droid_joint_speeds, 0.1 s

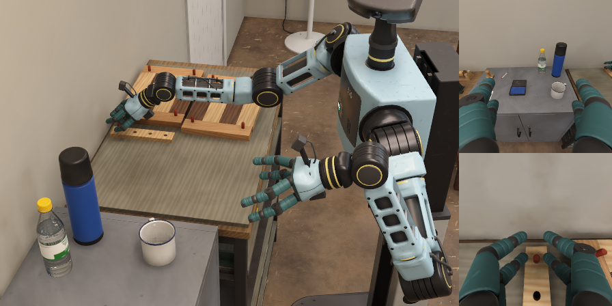R joints 44 17 -6 51 6 -45 103, 741 -392 66, 74 -20 -64, -26 -97 0, 22, tips 19 -19 131, 19 19 131, -19 19 131, -19 -20 132. L joints -11 48 68 141 -92 85 -87, 387 374 407, 90 -24 -38, -27 -96 -4, 112, tips 19 66 131, 19 -66 131, -19 -66 131, -19 66 131. Torso joints 752. Base. Camera 507 1335 1222, -6 -80 -60, -100 8 -1

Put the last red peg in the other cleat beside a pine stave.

[0.02, 0.00, 0.00, -0.05, 0.00, 0.03, -0.01, 0.80, 0.000, 0.000, 0.000, 0.000, 0.000, 0.000, 0.000, 0.000, 0.000, 0.000, 0.000, 0.000, 0.00, 0.01, -0.01, 0.00, -0.01, -0.01, 0.00, 0.00, 0.000, 0.000, 0.000, 0.000, 0.000, 0.000, 0.000, 0.000, 0.000, 0.000, 0.000, 0.000, 0.000, 0.000, 0.000, 0.00]
